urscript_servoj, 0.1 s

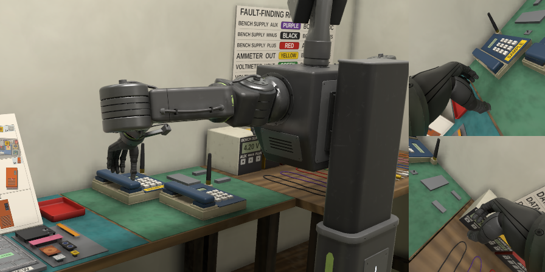R joints 136 78 -142 137 59 -57 61, 427 -265 168, 0 1 -100, 99 11 0, 26, tips 13 20 104, 20 59 105, 6 59 105, -8 34 55, -18 33 50. L joints 105 85 -119 134 52 -52 52, 424 287 118, 0 0 -100, -99 17 0, 60, tips 12 -3 105, 17 -75 105, 4 -76 106, -11 -76 102, -22 -76 91. Torso joints 698. Base. Camera -717 1120 526, 70 -68 -21, -69 -72 5
servoj([2.3694, 1.3596, -2.4728, 2.3931, 1.0292, -0.9934, 1.0672]) # right
rq_move(172) # right
set_thumb([0.013, 0.020, 0.104]) # right
set_index([0.020, 0.059, 0.105]) # right
set_middle([0.006, 0.059, 0.105]) # right
set_ring([-0.008, 0.034, 0.055]) # right
set_little([-0.018, 0.033, 0.050]) # right
servoj([1.8323, 1.4905, -2.0820, 2.3398, 0.9035, -0.9150, 0.9071]) # left
rq_move(64) # left
set_thumb([0.012, -0.003, 0.105]) # left
set_index([0.017, -0.075, 0.105]) # left
set_middle([0.004, -0.076, 0.106]) # left
set_ring([-0.011, -0.076, 0.102]) # left
set_little([-0.022, -0.076, 0.091]) # left
set_torso([0.698])
set_base([0.000, 0.000, 0.0000])

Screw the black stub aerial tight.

servoj([2.3693, 1.4530, -2.4503, 2.3639, 1.0849, -0.9814, 0.8747]) # right
rq_move(171) # right
set_little([-0.017, 0.033, 0.049]) # right
servoj([1.8352, 1.4896, -2.0795, 2.3397, 0.9085, -0.9194, 0.9046]) # left
set_thumb([0.013, -0.003, 0.105]) # left
set_little([-0.023, -0.077, 0.091]) # left
set_torso([0.697])
set_base([0.000, 0.000, -0.0002])
